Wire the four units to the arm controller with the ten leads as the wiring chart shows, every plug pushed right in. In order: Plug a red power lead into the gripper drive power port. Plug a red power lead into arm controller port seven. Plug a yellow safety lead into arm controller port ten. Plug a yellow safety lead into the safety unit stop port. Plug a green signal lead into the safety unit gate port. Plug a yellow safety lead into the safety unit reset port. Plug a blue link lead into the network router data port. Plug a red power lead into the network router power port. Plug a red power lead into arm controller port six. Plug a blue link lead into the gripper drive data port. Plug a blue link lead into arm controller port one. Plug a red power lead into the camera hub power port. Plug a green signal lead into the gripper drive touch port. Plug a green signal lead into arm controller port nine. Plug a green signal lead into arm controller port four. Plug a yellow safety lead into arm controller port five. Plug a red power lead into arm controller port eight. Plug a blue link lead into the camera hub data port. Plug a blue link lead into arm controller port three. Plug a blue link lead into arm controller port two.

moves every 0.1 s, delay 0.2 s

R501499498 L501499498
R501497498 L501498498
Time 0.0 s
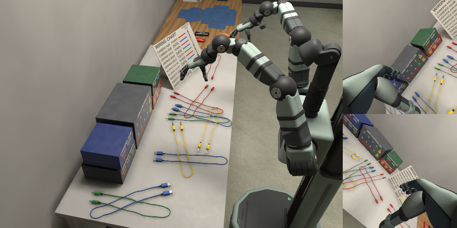C541 R592679599500600500404500528081t513490603i518589604m503590605r489590602e640646539 L526675508500600500596500472081t513510603i518411604m503411605r489410602e601655457

R501493499e499494501 L501494499e499495501
R501488499e498487500 L501488499e499488500
R501482499e498482500 L501482498e499482500
R501477498e500480502 L501478498e498481502
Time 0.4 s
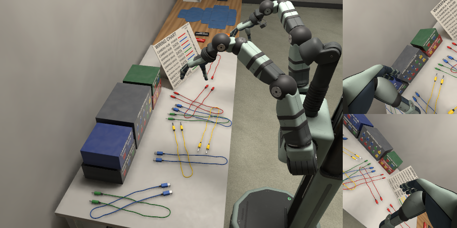C541 R592677599500600499404501528081t513490603i518589604m503590605r489590602e640645539 L526673509500600500596500472081t513510603i518411604m503411605r489410602e601654457

R501473498e502479504 L501473498e498482504
R501474499e502480503 L501475499e498482504
R501478499e500480501 L501478499e499481502
R500479498e499480500 L501480499e499481501
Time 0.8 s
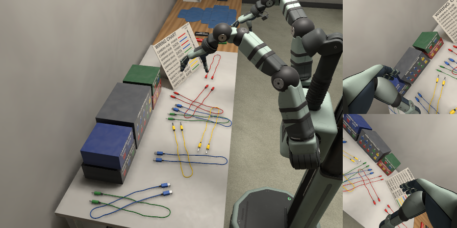C541 R592667599500600499404501527081t513490603i518589604m503590605r489590602e640636539 L526662508500600500596500472081t513510603i518411604m503411605r489410602e601645458

R500479498e499480501 L501480498e499481501
R501478498e499480501 L501479498e499481501
R501479499e499480501 L501479498e499481501
R501479499e499480501 L501479498e499481501
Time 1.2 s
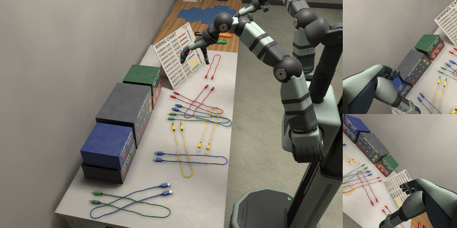C541 R592658599500600499404501528081t513490603i518589604m503590605r489590602e641627540 L526653509500600500596500472081t513510603i518411604m503411605r489410602e601636458

R501479498e499480501 L501479499e499481501
R501479498e499480500 L501480498e499481501
R501480498e498480500 L501481498e499480500
R501479498e499480501 L501480498e499481501
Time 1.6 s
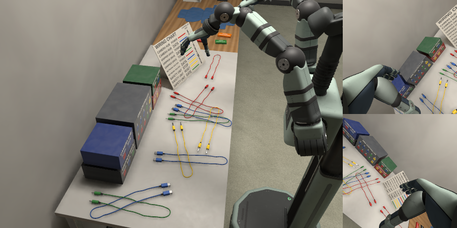C541 R592649599500600499404501528081t513490603i518589604m503590605r489590602e641618540 L526644509500600500596500473081t513510603i518411604m503411605r489410602e601627458

R501479498e499480501 L501479498e499481501
R501480499e499480501 L501480498e499481501
R501482499e498480500 L501482498e499480500
R501486498e495480497 L501486499e499479497
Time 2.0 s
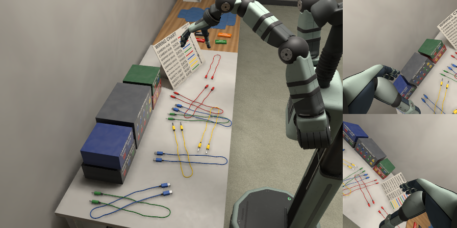C541 R592640599500600499404501528081t513490603i518589604m503590605r489590602e641609540 L526635508500600500596500472081t513510603i518411604m503411605r489410602e601618458

R501491498e495488498 L501491498e499486498
Re498497501
hold
hold
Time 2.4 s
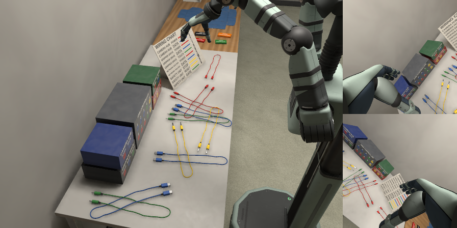C541 R592635599500600499404500528081t513490603i518589604m503590605r489590602e639601538 L526630508500600500596500472081t513510603i518411604m503411605r489410602e601610457

hold
hold
hold
Li499500500m500511500r500504501
Li497500500m500533492r500524499
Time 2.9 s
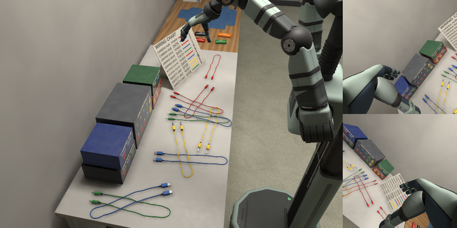C541 R592635599500600499404501528081t513490603i518589604m503590605r489590602e640601539 L526630509500600500596500472081t513510603i518411604m503411605r489410602e601610457

Li496500500m501547473r501550481
Li496500500m502538461r502549460
Lm502519467r503528457
Lm501505483r501507473
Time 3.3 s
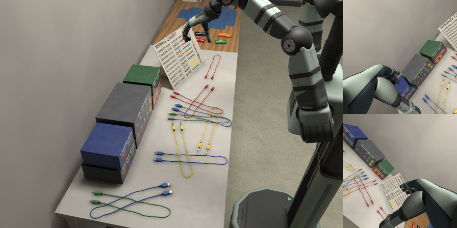C541 R592635599500600499404501528081t513490603i518589604m503590605r489590602e640601539 L526630508500600500596500472066t513510603i514411604m504453588r490451593e601610457

hold
Lr500500497
hold
Ri499500500m500489500r500496501
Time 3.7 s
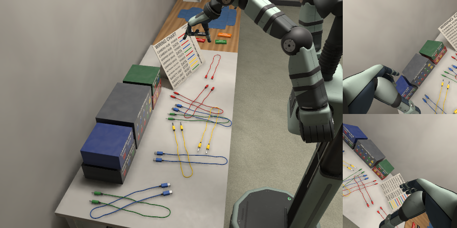C541 R592635599500600499404501528081t513490603i518589604m503590605r489590602e640601539 L526630508500600500596500472060t513510603i513412604m505463563r491467556e601610457

Ri497500500m500467492r500476499
Ri496500500m501453473r501450481
Ri496500500m502462461r502451459
Rm502481467r503473456
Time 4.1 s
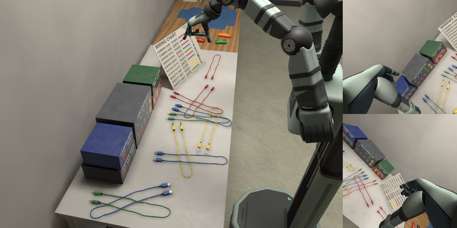C541 R592635599500600499404501528075t513490603i516589604m503565601r489573603e640601539 L526630508500600500596500472060t513511603i513412604m505463563r492467556e601610457

Rm501495483
Rr500500491
Rr500500498
R500500498500501500500t500502501i500493502 L501501496501499499500t500498501i500503501
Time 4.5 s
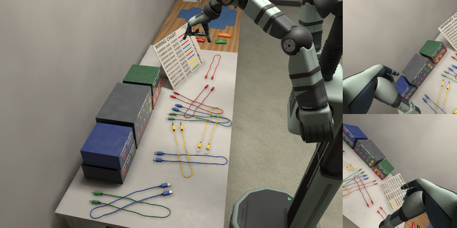C541 R592635599500600499404501528061t513490603i513589604m505537563r492534557e640601539 L526630508500600500596500472060t513511603i513412604m505463563r492467556e601610457

R498504497498502498500t500506501i500490498r500500499 L501505491501498497500t500494501i500506501
R495509495496504496500t500508500i500488493e496500501 L499510483502496495500t500492500i500509496
R491515493493508494500t500510496i500490488e494501500 L498516474503492492500t500490496i500510492
R489519491491510493500t500509494i500491489 L497521466504490489500t500491494i500508489
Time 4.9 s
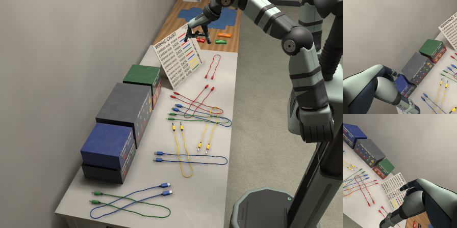C541 R591636599502600497405503530053t513492604i513579604m505537563r492534556e639601539 L526632506503600501597498475055t513508604i513418606m505463563r492467556e600610456

R488521491490510493500i500491494 L497524462505489488500i500506489
R487523492489511493500t501500495i501490497 L497525460505489487500i501507493
R487523492488511493500t501498491i501493499 L498525461506489488500t501502491i501509496
R487524492488511494500t499501489i501495500 L498526461507489488500t499499488i501510499
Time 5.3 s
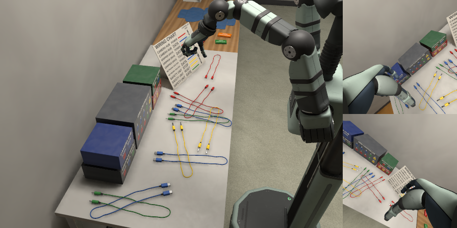C541 R585647594512597479412521544032t513506604i513565592m505537563r492534555e633603540 L525643490521597511598480491034t513494604i513431592m505463563r492467556e595607441

R488524491488511495500t499505491i500496500 L498526460508489488500t499494491i500505500
R487524491487511495500t500508494 L497527458508489489500t500491494i500504500
R487524491487511496500t501510497 L497527458508489490500t501490497
R487524491487511497500t501509499 L497527459509489490500t501492499i500502500
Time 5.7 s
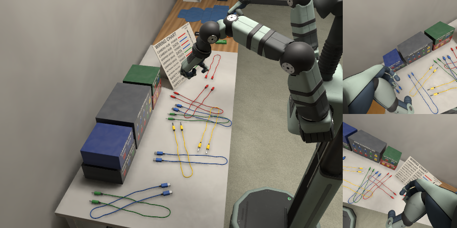C541 R580656591516591461422535551026t513509592i514559591m505537563r492534555e630604543 L524653475533591525594465502027t513491592i514440591m505463563r492467556e591607427

R487524491487511498500t500502499i501495498m500500499r500500499 L498527460510489491500t500495499i501508498m500500498r500500498
R487524492487511499500t500495500i500500501r500499500 L498526460510489492500t500502500i500501500m500500499r500500499
R488524492487511500500t500499500i500501501r500500501 L498526460511489492500t501500500i500498500
R489524492487511500500t501503500r500500501e490510514 L498526461511489492500t501498500m500500501r500500501
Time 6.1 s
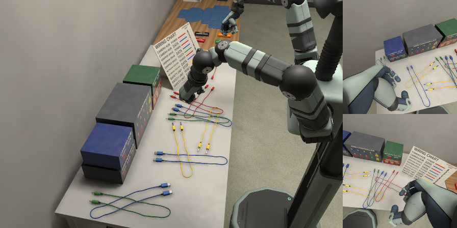C541 R573667587511580441433550555017t513517590i515556590m505537562r492534555e627607550 L522665458540580544586451511015t513482590i515445591m505463562r492467555e586613406

R488523492487511501500e488511514 L498526462511489493500
R488523493487511502500t500504500 L498525463512489494500
R489522493487510502500t500501500 L498524465512489495500t500499500
R491519494488509502500t500502500 L499521470510490496500
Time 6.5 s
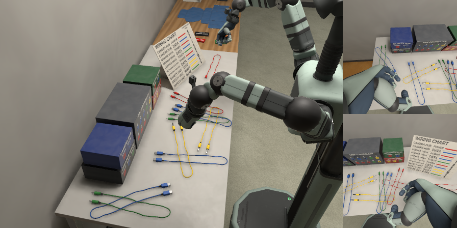C541 R567677583500566425442561554016t514518591i514558592m505537562r492534556e623611556 L521677441539566564577439516016t514480590i514441591m505464562r492467556e585625387

R494513496492507502500 L500514479507493497500
R497508498496504501500 L501508488505496498500
R500503500498502501500 L501503495
hold
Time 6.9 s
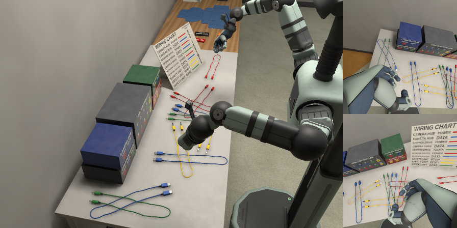C541 R562684580489554416447568551015t514520591i514558592m505537562r492534556e621614561 L519684430533553578571432516015t514480590i514441591m505464562r492467556e588636374

hold
hold
hold
hold
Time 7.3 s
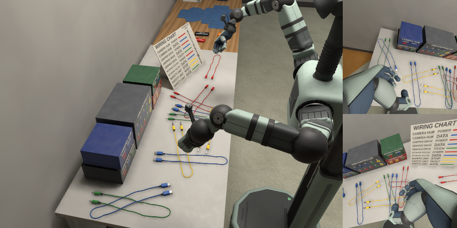C541 R562685580487553416447568551014t514520591i514558592m505537562r492534556e621615562 L519685430533552578571432516015t514480590i514441591m505464562r492467556e588638373

R502499499 L503499500
L503498500
hold
hold
hold
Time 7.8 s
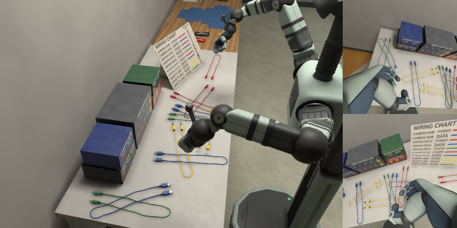C541 R562685580487553416447568551014t514520591i514558592m505537562r492534556e621615562 L520685429533552578571431516015t514480590i514441591m505464562r492467556e588638373

B501497501
B503487507
B506473515
B508465519
B507468516
